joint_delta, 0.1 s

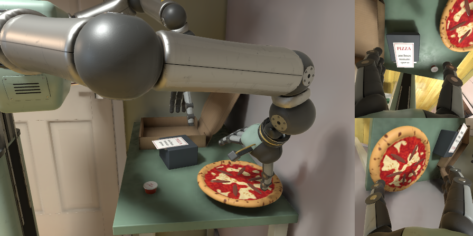R joints 86 64 -93 80 -64 38 5, 570 -320 135, 6 67 -74, -34 71 62, 126, tips 0 -75 145, 23 74 147, 0 74 147, -23 74 147. L joints 116 1 -110 94 -68 25 -87, 482 -54 189, 0 0 -100, 0 -100 0, 126, tips 0 76 145, 23 -74 147, 0 -74 147, -23 -74 147. Torso joints 716. Base. Camera 238 -848 440, 26 92 -30, 96 -27 0

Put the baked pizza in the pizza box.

R554472430473492507538500 L494499497501504494502500 T506 B500500500
